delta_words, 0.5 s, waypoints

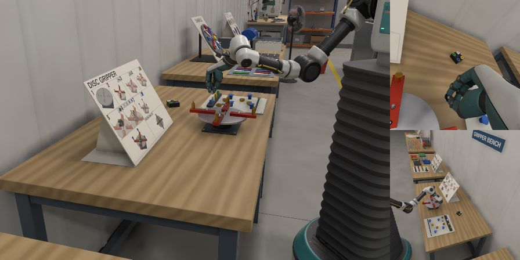R 82 377 1446, -8 100 -4, -71 -2 70, 0, tips 15 42 122, 25 56 125, 6 50 123, -10 43 56, -22 41 51. Base. Camera 1327, 0 36 93, 100 -1 0

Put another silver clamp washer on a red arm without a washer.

R left 24 down 23 near 96 tipaway 4 ccw 12 tipleft 2t502512495i498491497m500497499r500500500l500500500 B500500500
